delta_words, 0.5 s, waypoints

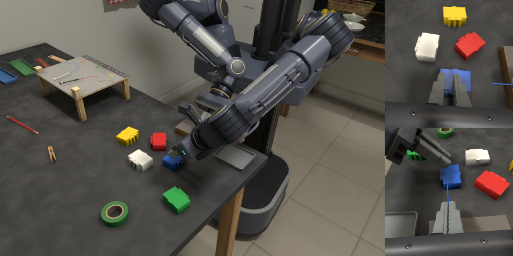R 33 547 722, -47 61 -64, -81 -1 59, 0. L -33 544 624, -55 73 41, 60 -1 80, 12. Camera 603, 1 59 80, 100 -2 0

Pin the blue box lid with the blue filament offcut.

R left 7 down 32 near 33 cw 1 close 1 L left 2 down 19 near 2 tipaway 0 close 12
